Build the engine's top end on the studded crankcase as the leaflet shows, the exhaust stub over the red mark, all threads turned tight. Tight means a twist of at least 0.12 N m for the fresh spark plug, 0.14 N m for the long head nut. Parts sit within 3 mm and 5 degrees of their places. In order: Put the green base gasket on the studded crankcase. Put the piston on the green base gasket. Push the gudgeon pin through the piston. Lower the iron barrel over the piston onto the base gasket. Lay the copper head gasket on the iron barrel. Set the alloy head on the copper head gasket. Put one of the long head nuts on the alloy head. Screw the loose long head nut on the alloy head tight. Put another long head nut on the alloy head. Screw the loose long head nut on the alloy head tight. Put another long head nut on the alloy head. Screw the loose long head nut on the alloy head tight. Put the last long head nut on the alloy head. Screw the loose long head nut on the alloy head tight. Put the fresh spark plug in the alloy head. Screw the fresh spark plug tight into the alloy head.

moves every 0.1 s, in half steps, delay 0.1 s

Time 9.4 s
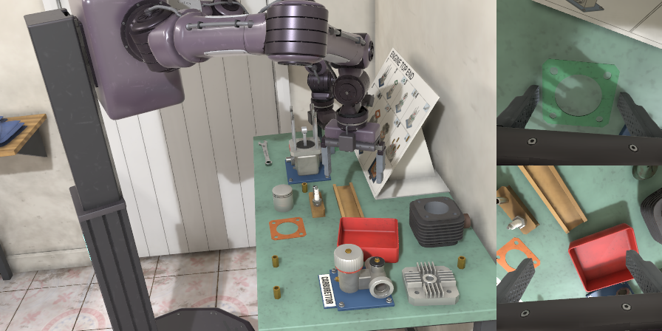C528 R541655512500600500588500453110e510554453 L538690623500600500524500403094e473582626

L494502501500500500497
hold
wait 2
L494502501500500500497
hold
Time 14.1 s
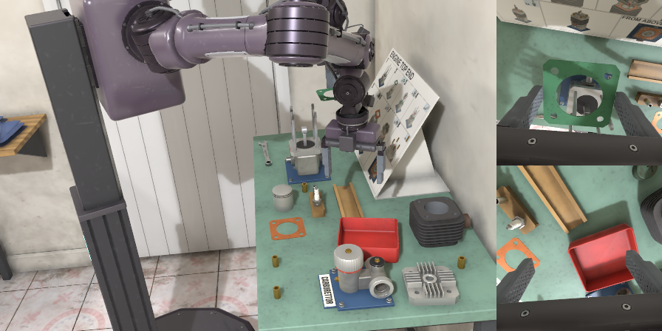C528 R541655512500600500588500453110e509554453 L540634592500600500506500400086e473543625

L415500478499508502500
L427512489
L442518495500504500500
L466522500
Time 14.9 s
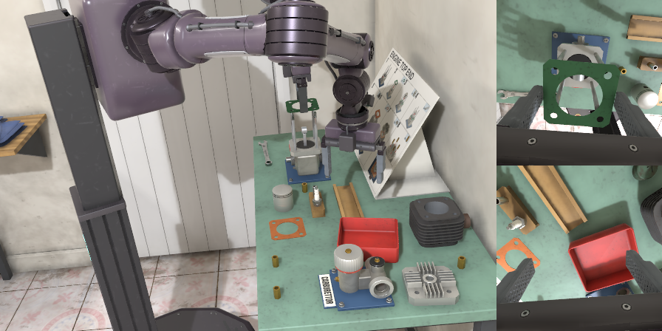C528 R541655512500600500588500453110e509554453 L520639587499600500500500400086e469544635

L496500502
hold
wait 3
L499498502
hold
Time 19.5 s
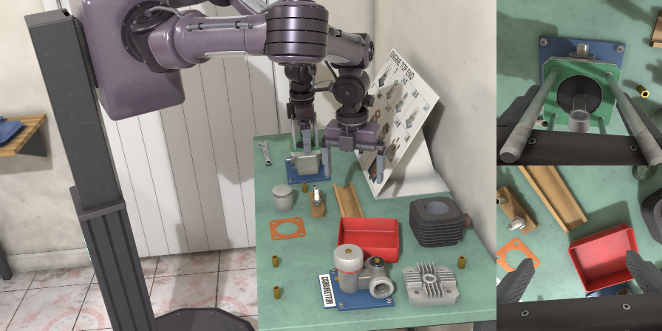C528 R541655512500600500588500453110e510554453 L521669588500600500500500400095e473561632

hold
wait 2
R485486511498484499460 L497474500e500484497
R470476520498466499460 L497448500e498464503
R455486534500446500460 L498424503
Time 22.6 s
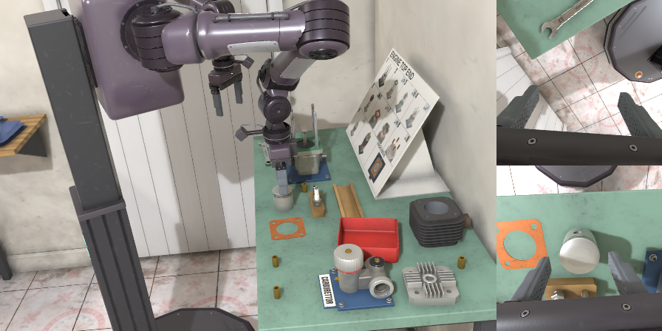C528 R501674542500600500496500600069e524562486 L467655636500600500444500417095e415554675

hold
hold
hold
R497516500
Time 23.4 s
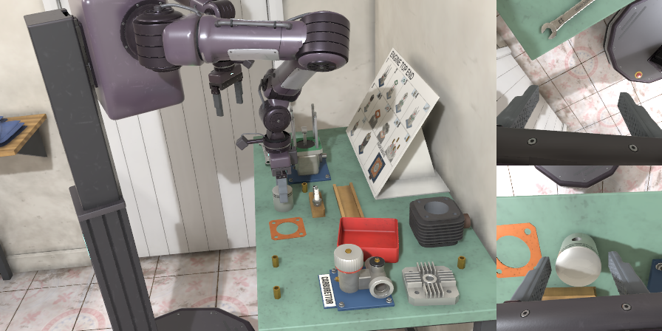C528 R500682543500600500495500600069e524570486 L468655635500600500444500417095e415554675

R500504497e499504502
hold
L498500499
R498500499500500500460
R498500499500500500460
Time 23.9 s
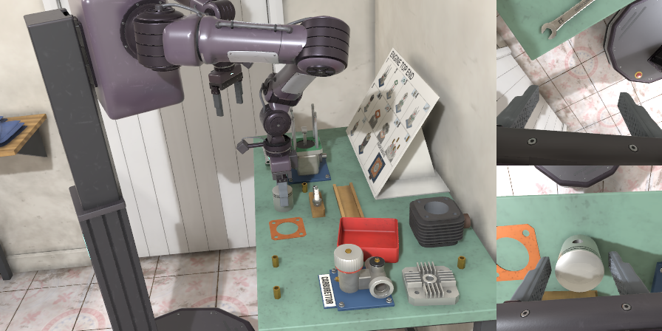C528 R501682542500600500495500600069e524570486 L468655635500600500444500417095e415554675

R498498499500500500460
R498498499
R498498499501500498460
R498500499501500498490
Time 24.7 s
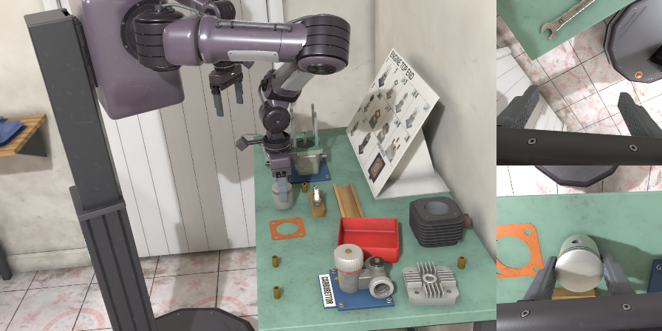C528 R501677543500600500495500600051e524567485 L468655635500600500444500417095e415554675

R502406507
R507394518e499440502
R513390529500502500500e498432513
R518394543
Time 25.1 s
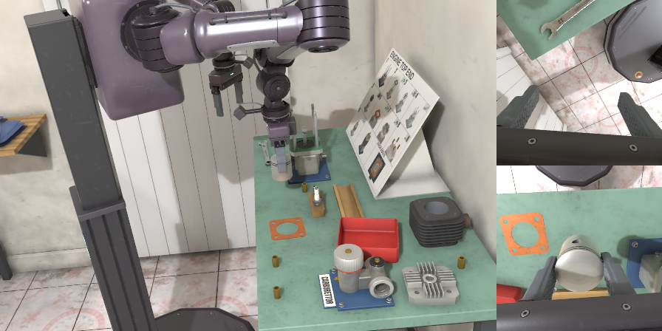C528 R502655547500600500496500600051e523555484 L468655635500600500444500417095e415554675

R523400556499502502500e495428541
R529412568499504502500e491424560
R534422579e486426567
R538438587501502498500e487450575
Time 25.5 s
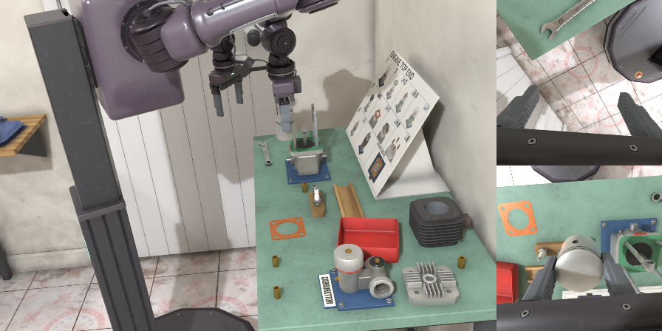C528 R509635562500600499498501600051e521539495 L468655635499600500444500417095e415554675

R542454592501502498500e490472579
R540474588500502500500
R536490580500502500500
R527506562
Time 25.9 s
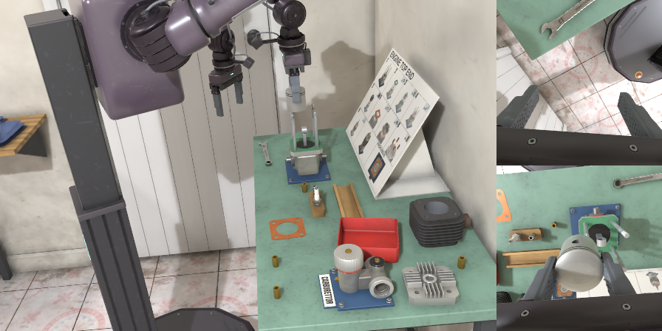C528 R518629582500600499500501600051e519535512 L468655636500600500444500417095e415554675

R519520541
R510532520
R503540502
R500540497
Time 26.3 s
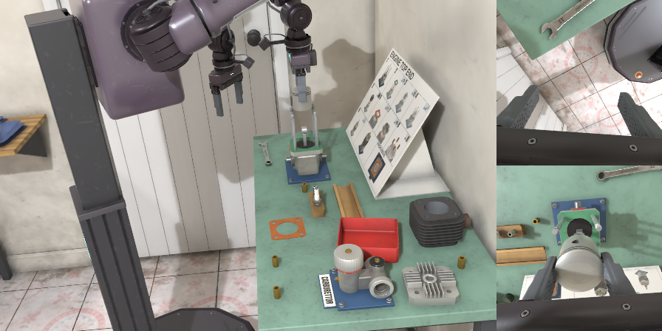C528 R521636588500600499500501600051e519540519 L468655635500600500444500417095e415554675

R498538496
R498530496
R500524497
R498516496
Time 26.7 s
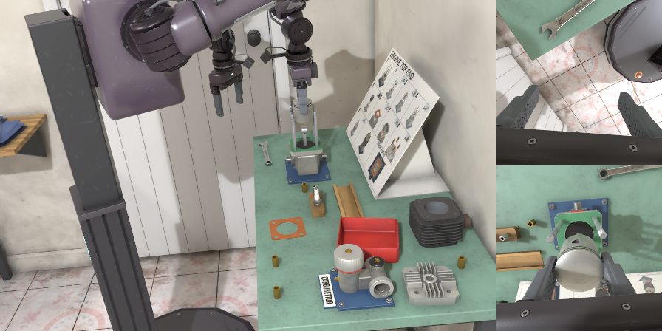C528 R521643588500600499500501600051e520544520 L468655635500600500444500417095e415554675

R498510496
R500504497
R500502497
hold
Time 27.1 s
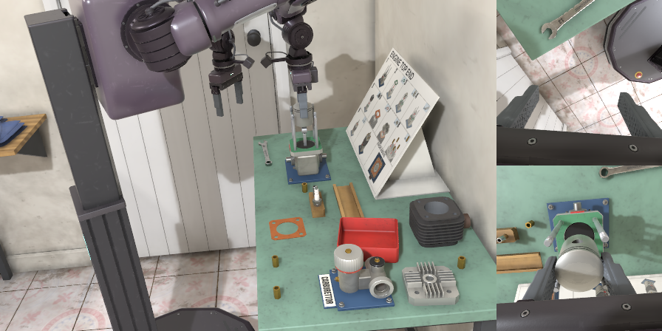C528 R521645588500600499500501600051e520545520 L468655635500600500444500417095e415554675

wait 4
R498496496
hold
R498498496
hold
hold
R500500497500502500500
R498504496503502500500
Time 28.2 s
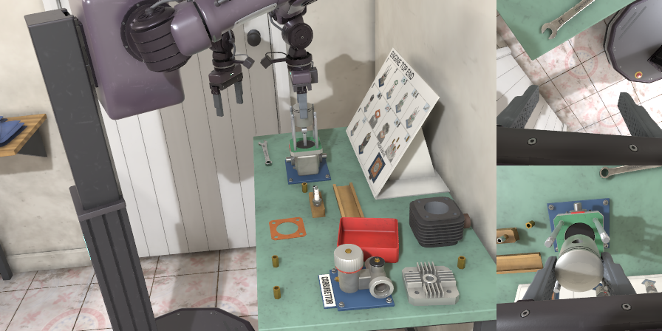C528 R520645588500600499500501600051e520545520 L468655635500600500444500417095e415554675

R498508496503502500500
R498512496
R498514499
R498514499
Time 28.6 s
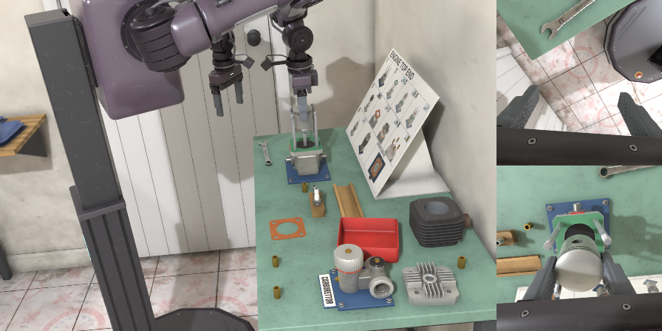C528 R520648587500600500501500600051e520547520 L468655635500600500444500417095e415554675

R500518497503500500500
R498522496506500499500
R498520496507500500500
R499518494507500500500e503508492
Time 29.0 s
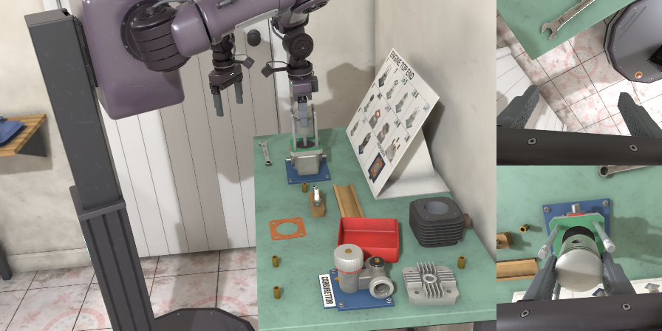C528 R520652588500600503501497600051e521550518 L468655636500600500444500417095e415554675

R498516496507500500500
R498512499
R500508497
R500506497
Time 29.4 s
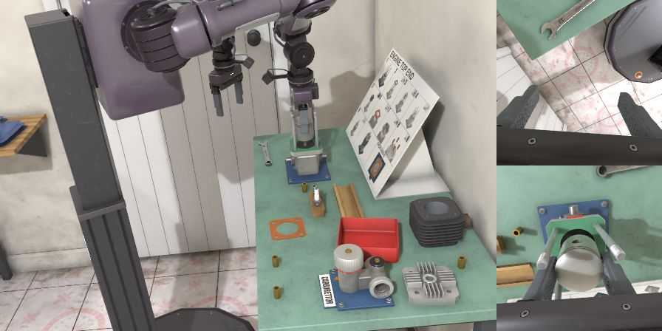C528 R520656587500600506502494600051e522551517 L468655635500600500444500417095e415554675

R500504497
R498502496
hold
hold
R498500496500500500517 L499474492498510496460
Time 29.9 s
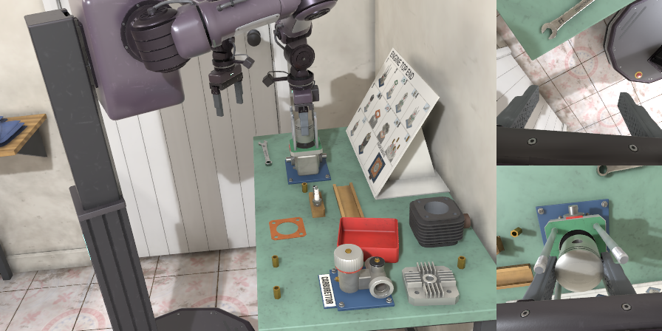C528 R520657587500600506502494600051e522552517 L468655635500600500444500417095e415554675

L499452482496524492460
L496444455497540488460
R498496496 L496448428496554485500
R500474497 L502464405497564480500e520484497
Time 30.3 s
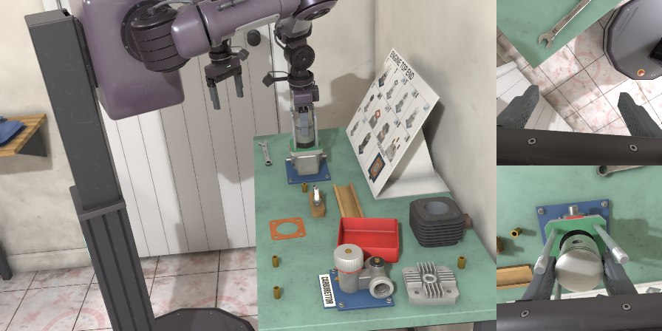C528 R520657587500600506502494600067e522552517 L467646629507600497427503432088e410551676

R501450498 L508482394496570478460e539486494
R501426498 L513496393499572474461e553494492
R500414490 L519504400501570471500e561502488
R510434455 L523510403504570471500e571514485
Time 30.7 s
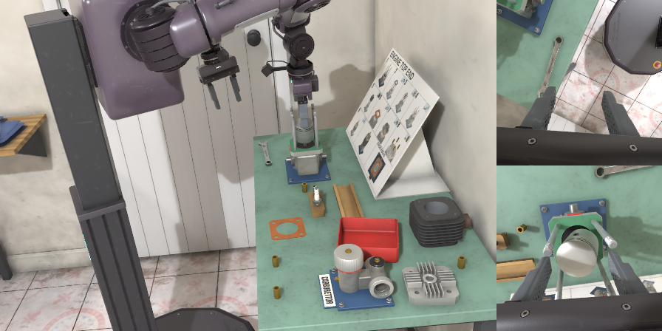C528 R521645587500600507501493600068e521543513 L470643607521597488404518479051e422550673

R524466416 L528514407508570469500
R534488391 L536518410511568468500
R535500384497500500500 L541520413513568465500
R532508388e492498413 L542520419514566463500e566526467
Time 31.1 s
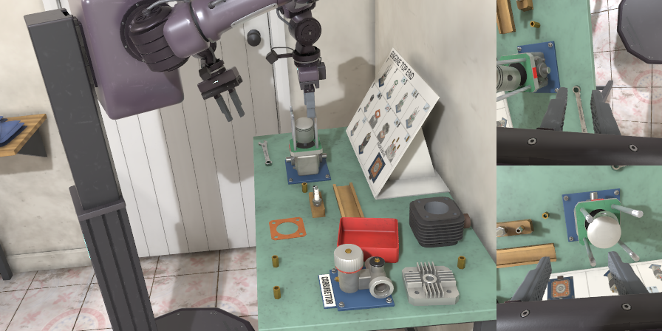C528 R527638569500600506502494600068e522540493 L477646587535592480414539531027e440555668

R533510390 L543522425517564463500e566526464
R532510392497500500500 L547524428521562461500e561530458
R530512391496500499500 L551526430522560459500e556526457
R531514389 L557528432523560458500e556520454
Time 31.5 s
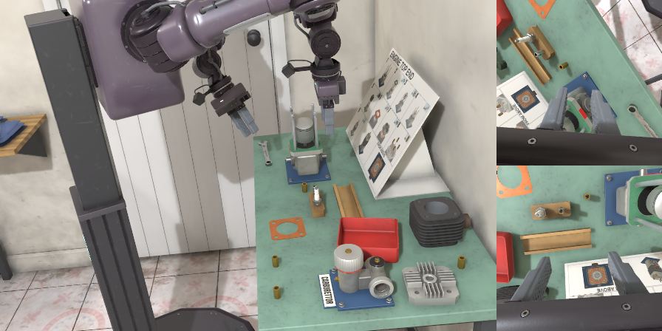C528 R534640545500600505502495600068e518541473 L487651570548583472453551572027e454560658

R533514390497500500500e470534419 L561532436527558456500e556512444
R533514390497500500500 L568532438530556455500e554516436
R533518390 L572532441531554454500e540536448
R532518392496500499500 L576536447531550454500e527556456
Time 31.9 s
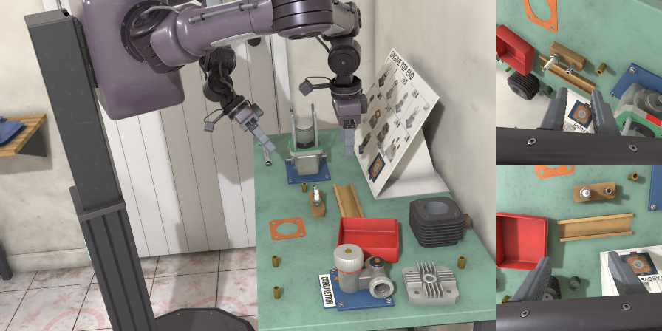C528 R542644520500600503501497600068e509547455 L502658555560572465505540592027e466566645

R531518396e466534451 L579538453533546455500e523560452
R531520399 L573538461529538460500e519554454
R527522401 L564538470525530466500e511550461
R525520412497500498500 L545538483518520476500e502548474
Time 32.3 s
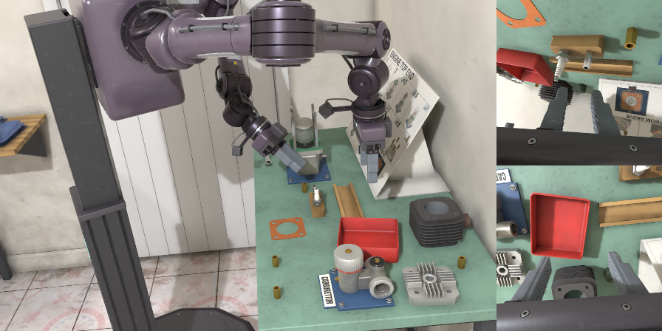C528 R550649497500600502501498600068e501554444 L518667545569561460543510590027e470578635

R520520428e486522485 L524536495509510487500e495548484
R513520448e495520494 L508522503e495528494
R508520461e500510500 L501506506500500497500e498512496
R504512481e503506502 L498500503
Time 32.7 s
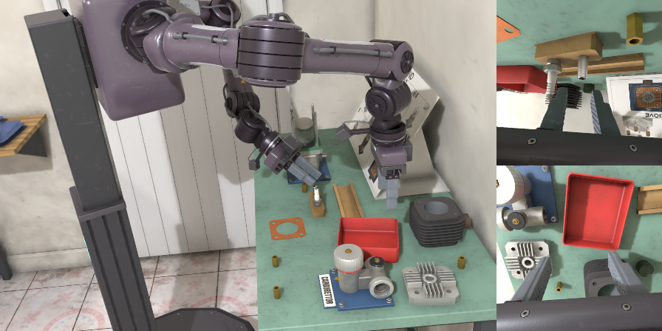C528 R554654482500600501501499600068e498557441 L523673543571557459550500587027e469584633

R499504494 L499500502500500500500
hold
hold
hold
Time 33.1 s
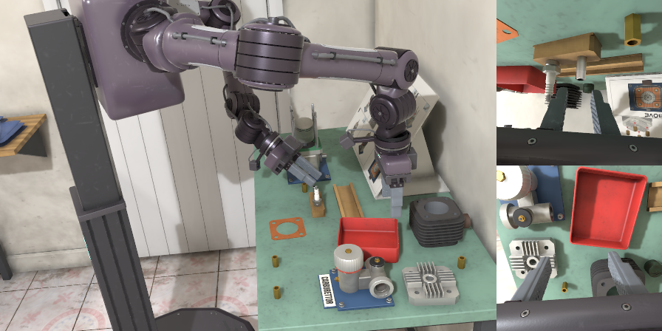C528 R555656480500600500501500600068e498558441 L523673543571557459550500586027e469584633

hold
R498496503 L498498503
R497496508 L496500505
hold
R496498502499500502500
L497498500
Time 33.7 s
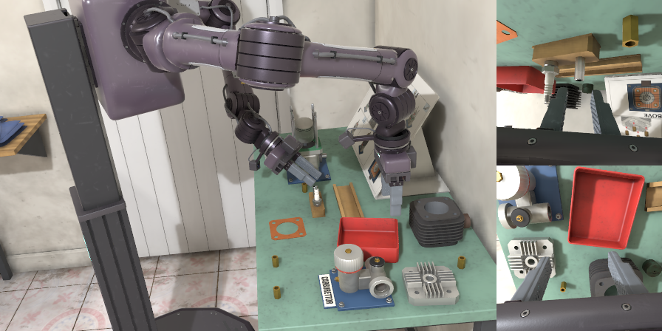C528 R555655481500600500501500600068e499558441 L523673544571557459550500587027e469584634

hold
L497500500
L497512498e492524501
L495526496e484540501
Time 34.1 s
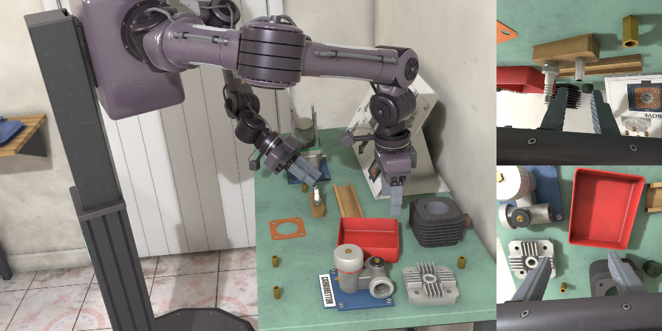C528 R555655481500600500501500600068e499558441 L523674543571557459550500587027e468586634

L496528499e486538499
L498522503e488528499
L498512503e493516500
hold
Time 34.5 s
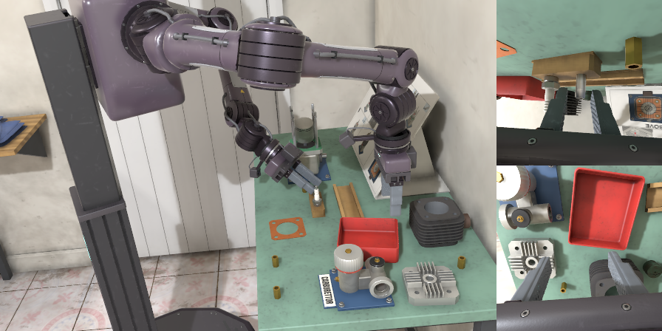C528 R555655481500600500501500600068e499558441 L523679543571557459550500587027e466592634

hold
L497498500500500500472
hold
hold
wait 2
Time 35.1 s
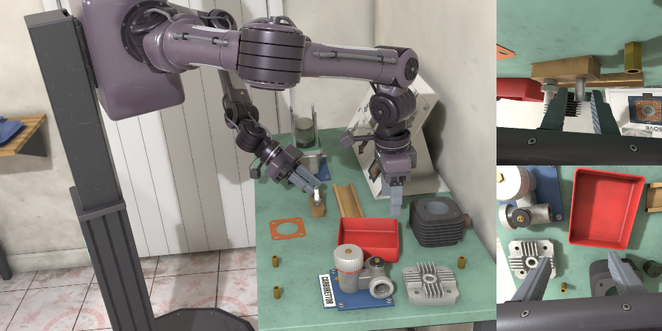C528 R555655481500600500501500600068e499558441 L523679543571557459550500587026e466592634

hold
hold
hold
hold
L497484500e493502510
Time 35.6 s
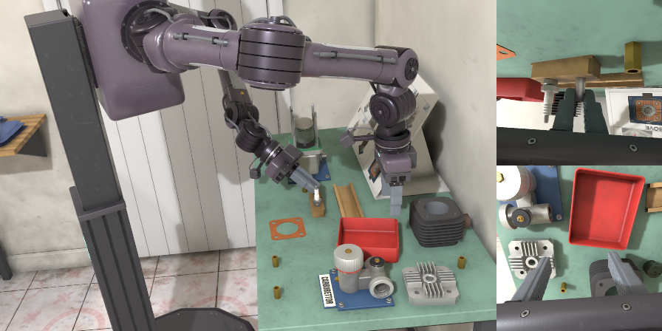C528 R555655481500600500501500600068e499558441 L523679543571557459550500587010e466592634

L497460500e487500525
L486452502491492506500e482500531
L472460504478478516500
L457472508467462525500
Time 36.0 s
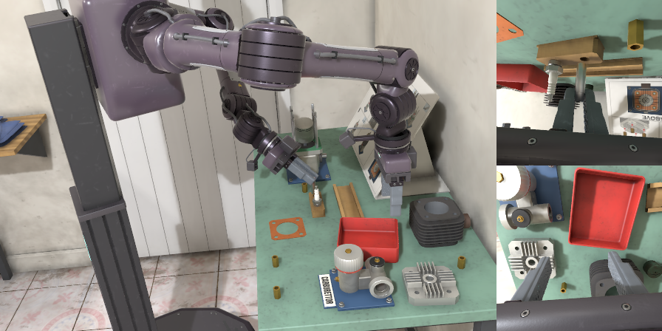C528 R555655481500600500501500600068e499558441 L520671543570558460543510590010e461592640

L446480510456452533500
L441484514452446535500
L441486516451442534500
L446488520451440534500
